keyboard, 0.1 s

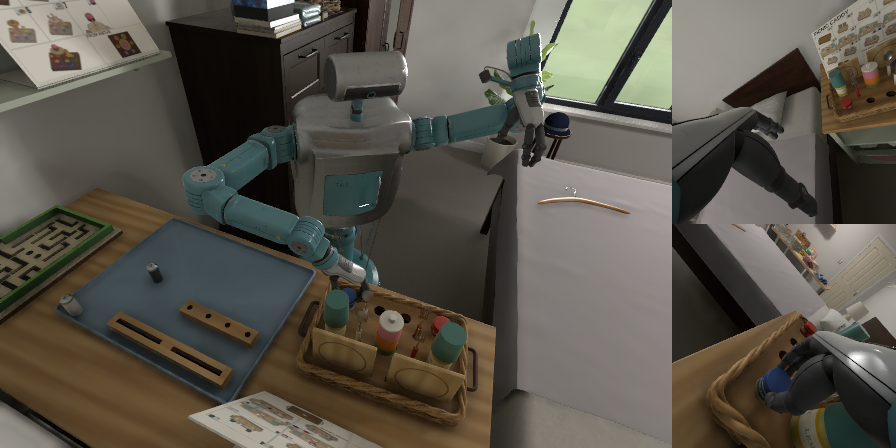R 60 698 525, 0 100 0, 98 0 -18, 38, tips 15 21 124, 21 74 125, 4 74 125. L 458 384 741, 0 100 0, -23 0 97, 96, tips 15 12 123, 21 -106 124, 4 -106 125. Base. Camera 778, 3 66 75, 100 -4 0

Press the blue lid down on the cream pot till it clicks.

R> x15
